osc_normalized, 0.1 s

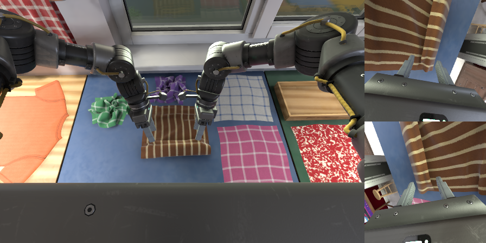R 406 -59 846, -45 18 -87, 89 5 -45, 55. L 398 115 846, -43 -23 -87, -89 -5 45, 55. Base. Head 0 62. Camera 115 0 1475, 47 0 -88, 0 -100 0

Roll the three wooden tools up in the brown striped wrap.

[-0.023, 0.019, 0.003, -0.001, -0.051, 0.000, -0.03, -0.025, -0.022, 0.003, 0.006, -0.054, 0.000, -0.02, 0.000, 0.000, 0.000, 0.000, 0.000]
